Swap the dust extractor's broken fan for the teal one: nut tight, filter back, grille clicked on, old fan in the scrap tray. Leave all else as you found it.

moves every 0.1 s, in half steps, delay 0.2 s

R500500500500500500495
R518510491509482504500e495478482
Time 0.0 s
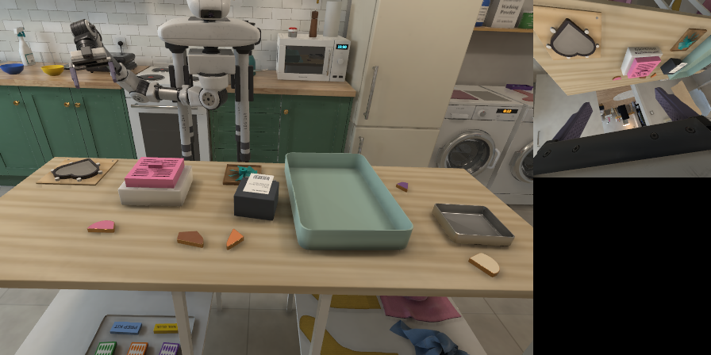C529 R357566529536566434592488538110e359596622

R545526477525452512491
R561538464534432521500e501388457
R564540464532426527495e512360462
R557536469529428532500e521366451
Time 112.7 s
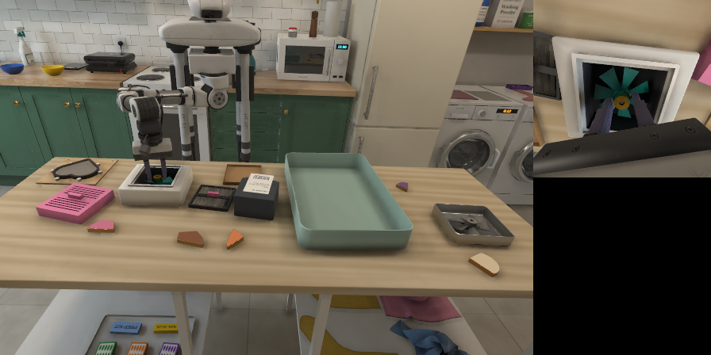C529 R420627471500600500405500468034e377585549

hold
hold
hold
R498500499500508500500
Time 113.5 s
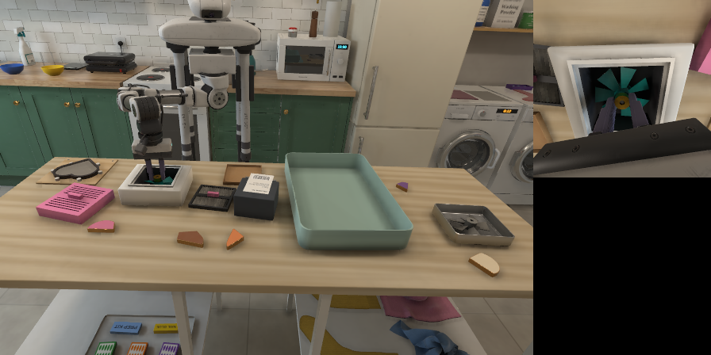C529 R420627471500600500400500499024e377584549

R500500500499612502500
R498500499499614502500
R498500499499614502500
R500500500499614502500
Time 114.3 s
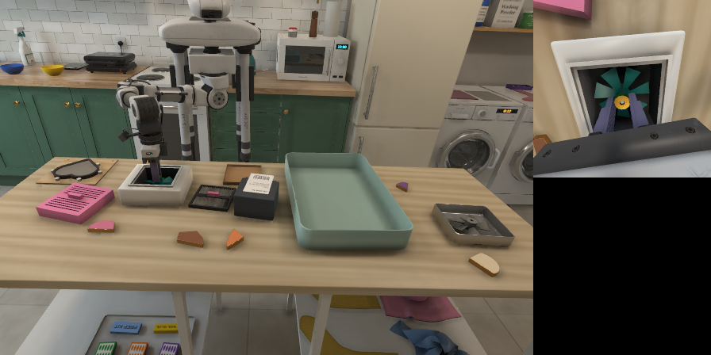C529 R419627471500600500505500600024e377579550

R499500497499614502500e501492503
R499500497499614502500
R499500497499614502500
R499500497499614502500
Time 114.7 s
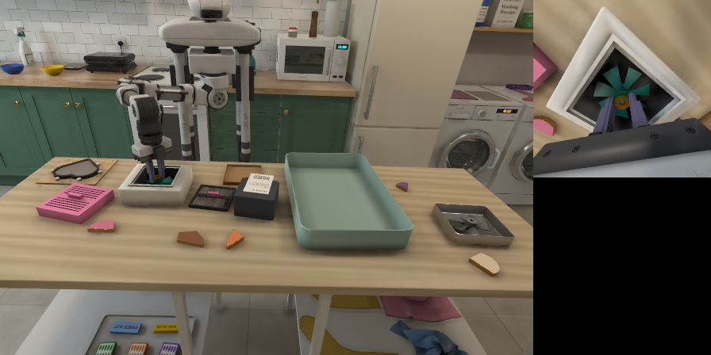C529 R420627471500600501577499564024e378577550

R499500497497614501500
R499500497498614503500
R499500497498614503500
R499500497499614502500
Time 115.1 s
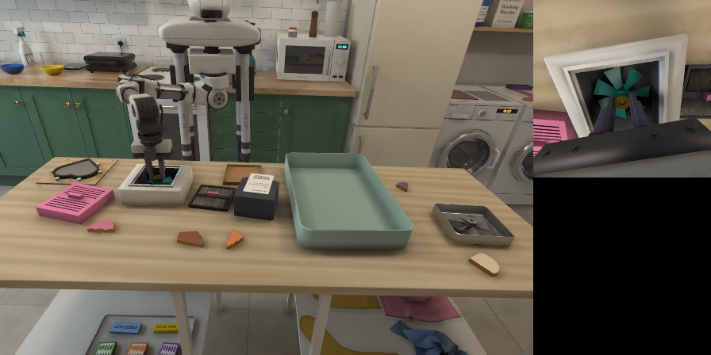C529 R420627471501600501599499488024e378574550

R498500496499614502500
R498500496499614502500
R497500498499614502500
R497500498498614503500e504484501
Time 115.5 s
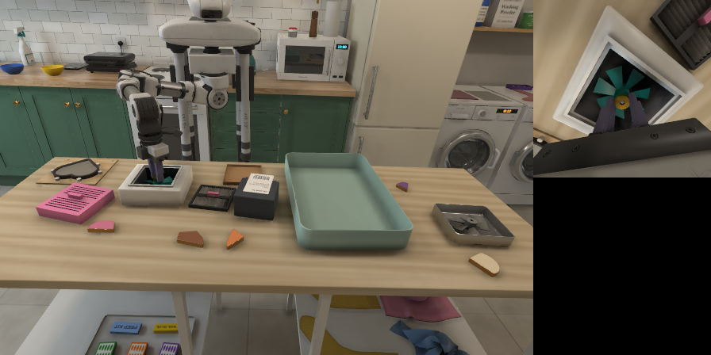C529 R420627471501600500558500419024e379569551

R497500498499614504500
R497500498499614502500
R497500498499614502500
R497500498499606502500
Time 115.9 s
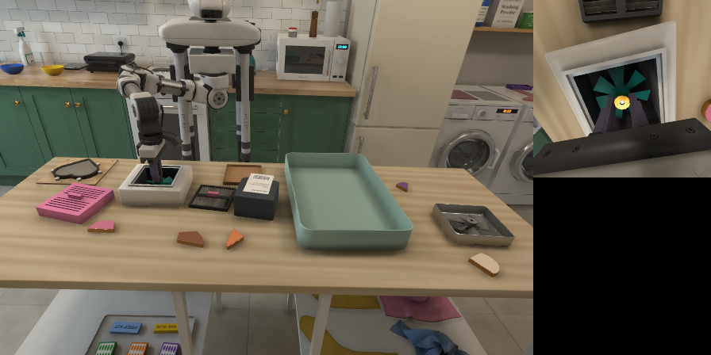C529 R420627471500600500481500402024e380566552

R497500498499568502500
R498500499499528502500
hold
hold
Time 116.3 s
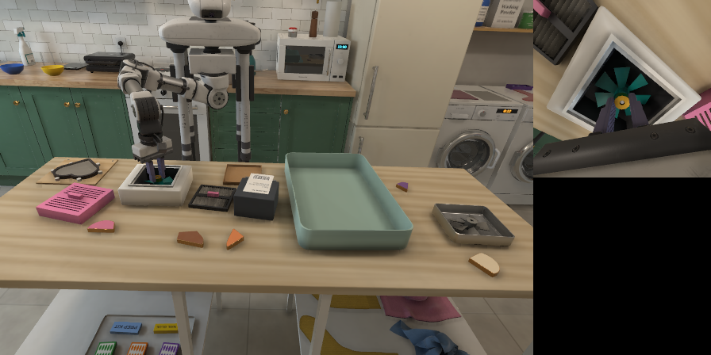C529 R420627471500600500435500424024e381562552

R497500498499498502510
hold
hold
R498500499500500500500
R502500501500492500500
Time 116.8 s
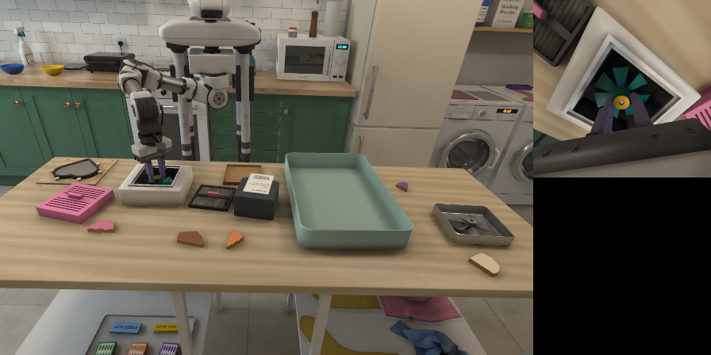C529 R419627471500600500435500424034e381562552

R502500501500454500500
R500500500500412500500
R500500500500392500500
R500500500500388500500
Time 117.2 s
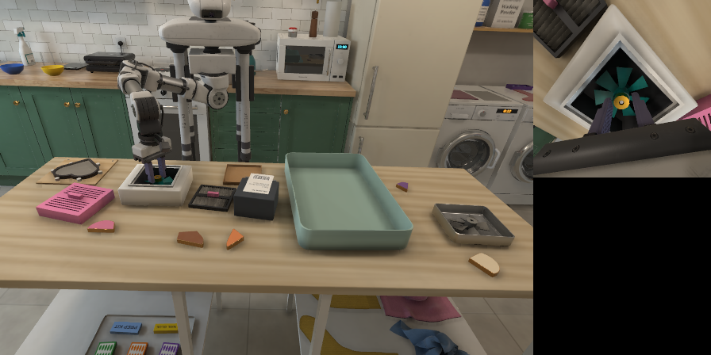C529 R419627471500600500462500408034e380564552

R500500500502386501500
R500500500503386499500
R500502500501386498500
R500502500500386500500
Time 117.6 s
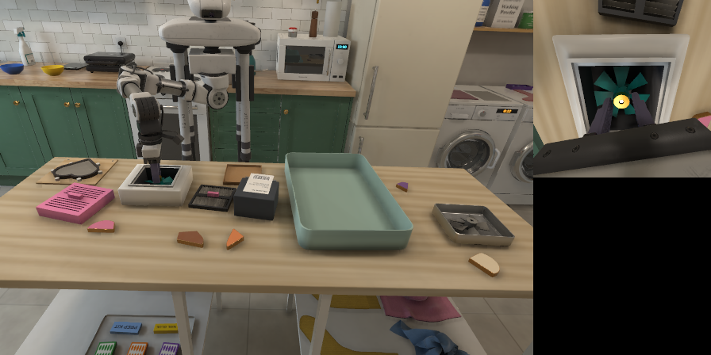C529 R420627471500600500541500409034e379568551

R500500500500386500500
R500500500500386500500
R500500500501386498500
R500500500500386500500
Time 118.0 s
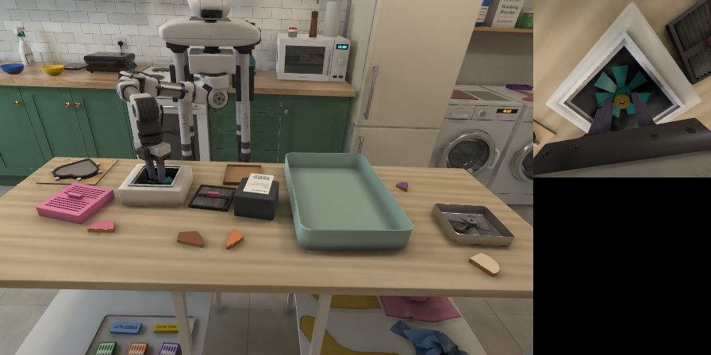C529 R420627471500600500595500469034e378572551

R500500500500386500500
R500500500500386500500e497520498
R500500500502386501500
R502500501503386499500
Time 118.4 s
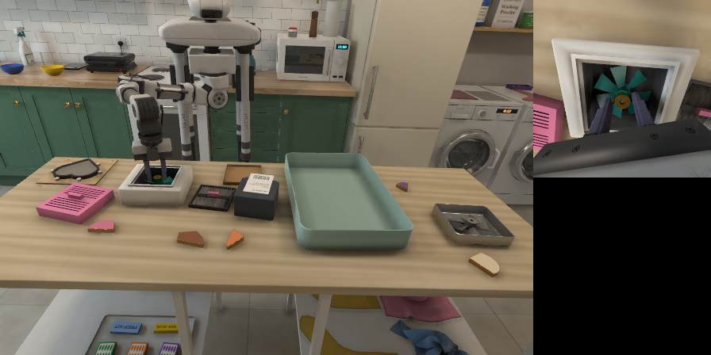C529 R419627471500600499588500548034e377576550

R500500500501386498500
R500500500501386498500
R500500500500386500500
R501500498500386500500
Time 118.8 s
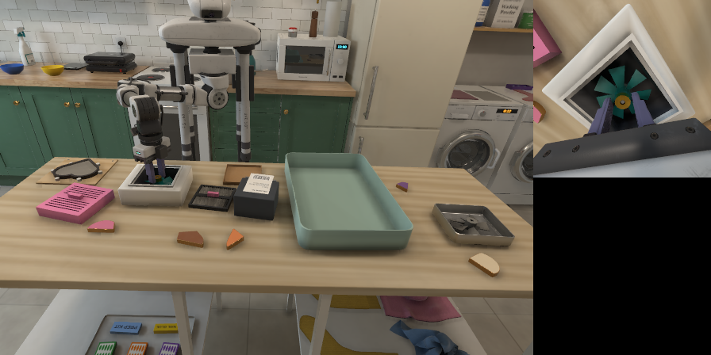C529 R419627471500600500524500597034e377579550

R500500500500388500500
R500500500502388501500
R500500500503386499500
R500500500501386498500
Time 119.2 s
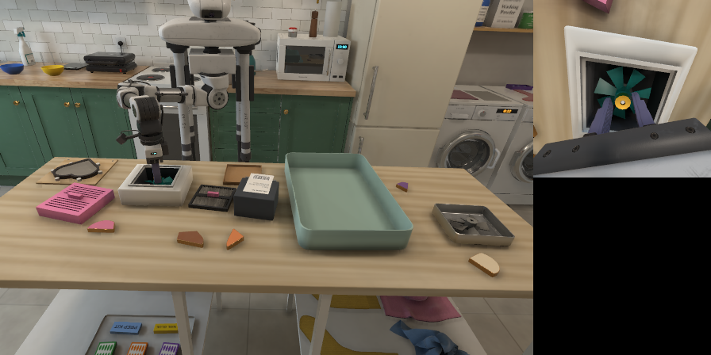C529 R419627471500600500446500584034e377581549

R500502500501386498500
R500500500500386500500
R500500500500386500500
R500500500500394500500
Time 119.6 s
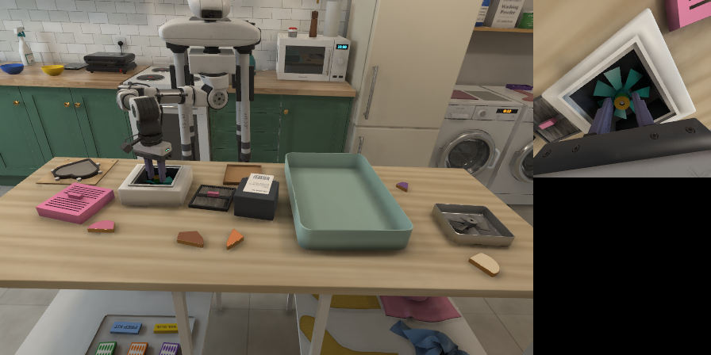C529 R419627471500600500401500517034e377583549

R500500500500432500500
R502500501500472500500
hold
R500500500
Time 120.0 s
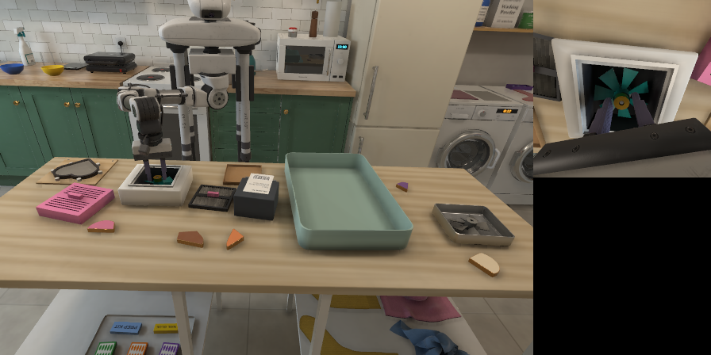C529 R419627471500600499406500467034e377584549

hold
Re501504498
R502500501500502500466
hold
R502498501500500500500
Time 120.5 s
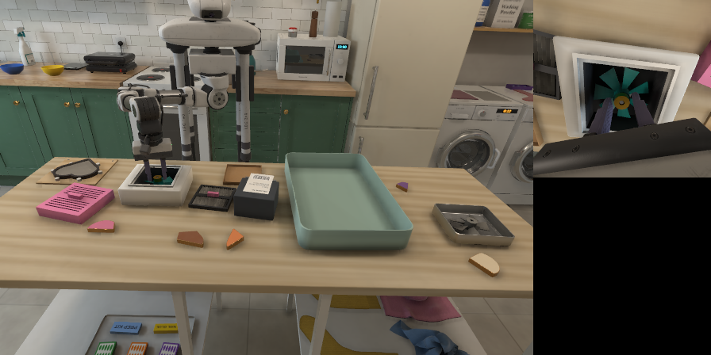C529 R420627471500600500406500467034e377585549

hold
R500500500
hold
R500500500500506500500
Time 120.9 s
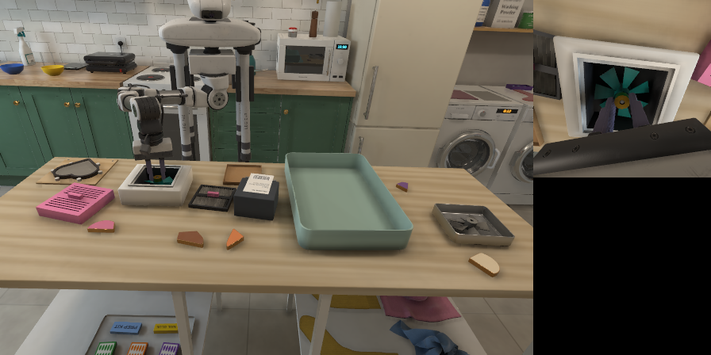C529 R420627471500600500406500467024e377584549

R500500500500540500500
R500502500500576500500
R500502500500596500500
R500502500500598500500
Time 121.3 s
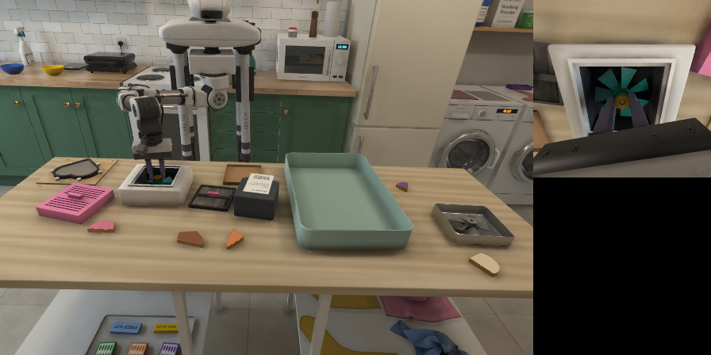C529 R420627471500600500400500494024e377584549

R500502500500600500500
R500502500499600502500e500496500
R500502500499600502500
R500502500500598500500
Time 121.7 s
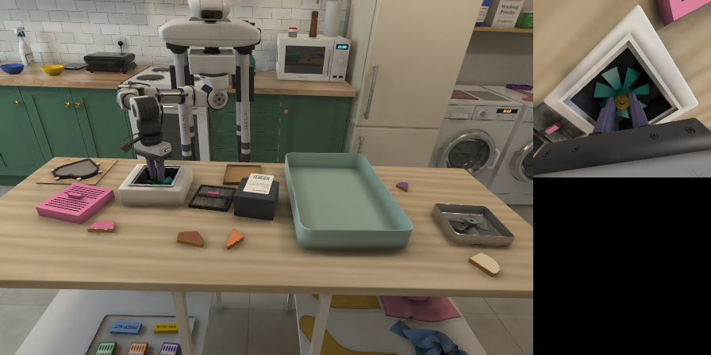C529 R420627471500600500421500561024e377582549

R500502500500600500500
R500502500499598502500
R500502500499582502500
R500502500499566502500
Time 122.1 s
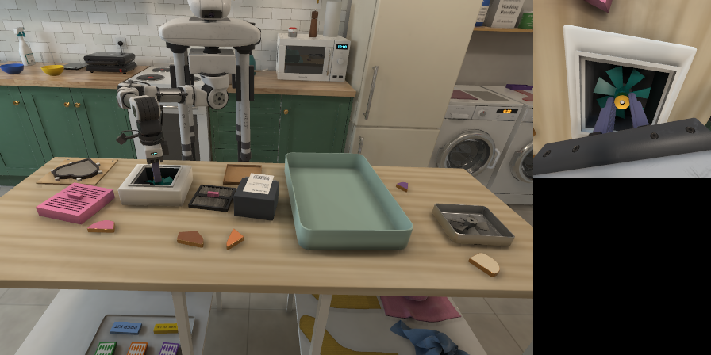C529 R420627471500600500480500598024e377580549

R500500500500560500500
R500500500500560500500
R500500500500560500500
R500500500500554500500
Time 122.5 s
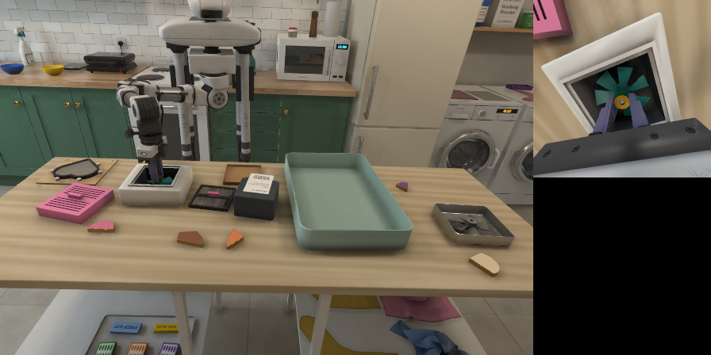C529 R420627471500600500525500597024e377579550

R500500500499536502500
hold
R500500500500506500500
hold
